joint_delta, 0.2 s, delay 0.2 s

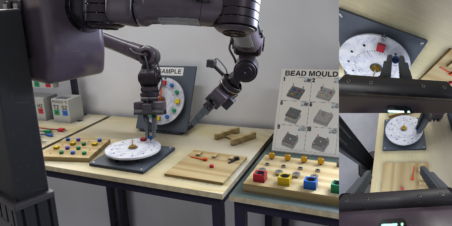R joints 80 61 -102 95 -61 37 13, 410 -189 189, -28 64 -72, 92 40 0, 110. L joints 72 27 -102 84 -68 -2 0, 424 81 69, -18 -12 -98, 55 -83 0, 14. Torso joints 886. Base. Camera -530 -1083 571, 65 71 -27, 73 -68 -7

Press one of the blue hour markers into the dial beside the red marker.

L491494495483511498489486 B500500500
